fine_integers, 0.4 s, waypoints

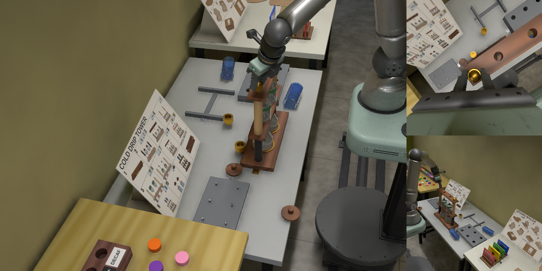R 436 207 368, 30 -17 -94, -50 -87 0, 31. Camera 178 1348 1217, 28 -69 -67, -95 -30 -8
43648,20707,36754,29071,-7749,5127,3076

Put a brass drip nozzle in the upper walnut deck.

43648,20714,35234,29073,-7749,5125,31
